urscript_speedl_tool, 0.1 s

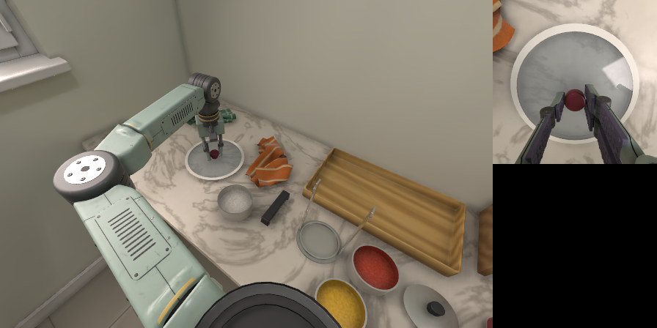R -116 531 562, 0 100 0, -97 0 -24, 31. Base. Camera 1349, 0 73 69, 100 0 0

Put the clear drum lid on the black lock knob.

speedl(in_tool([0.001, -0.001, -0.024, 0.00, 0.00, 0.00]), a=5)
rq_move(255)
set_base([0.000, 0.000, 0.00])
